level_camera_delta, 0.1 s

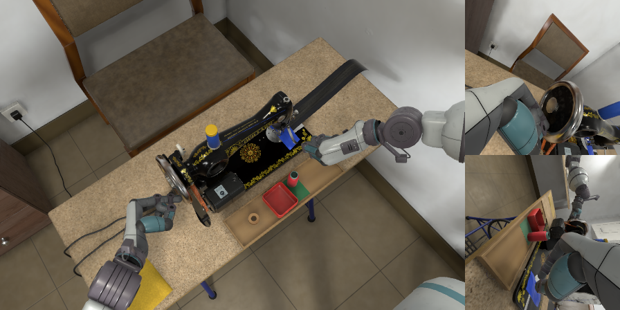R 187 970 466, -42 71 56, -82 -3 -57, 0, tips 21 46 153, 25 70 155, 9 55 92. L -171 913 286, 75 38 54, 65 -30 -70, 0, tips 30 -54 100, 27 -55 151, 8 -54 93. Base. Camera 1800, -3 91 41, 100 3 0

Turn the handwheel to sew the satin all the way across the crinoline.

R502500500500500500501t500500500i500500500m500500500 L503449510500501500500t500500500i500502499m500500500 B500500500
